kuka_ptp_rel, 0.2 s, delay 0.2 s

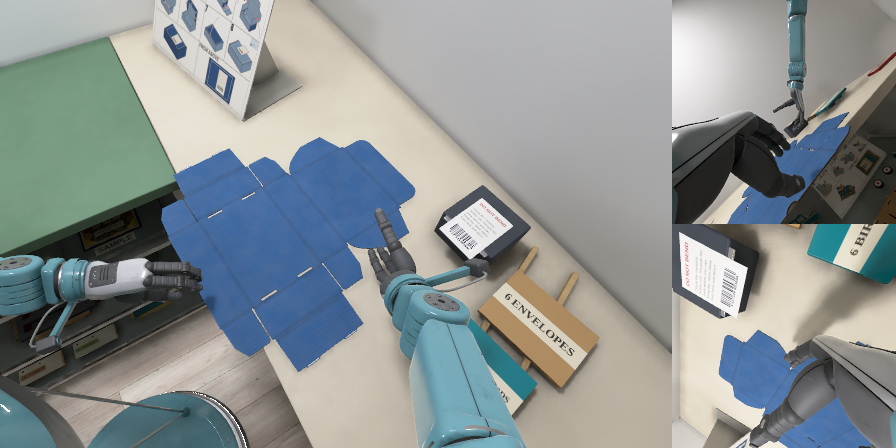R joints 110 30 -148 77 -148 -19 65, 648 -151 109, 53 85 -8, 2 -11 -99, 96, tips 15 -12 123, 21 106 124, 4 106 125. L joints 5 42 -49 130 -26 -26 51, 381 49 54, 50 -41 -77, -60 48 -64, 42, tips 15 -18 125, 21 -75 126, 4 -75 125. Torso joints 287. Base. Camera 371 -274 644, 40 31 -86, 64 -76 2

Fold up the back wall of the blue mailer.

R: PTP_REL {A1 -3.55, A2 -1.20, A3 1.35, A4 -3.74, A5 -0.66, A6 -1.27, A7 -0.65}
L: PTP_REL {A1 -0.30, A2 -3.69, A3 1.18, A4 -7.27, A5 -2.20, A6 5.23, A7 0.56}
L: GRIP(41.8)
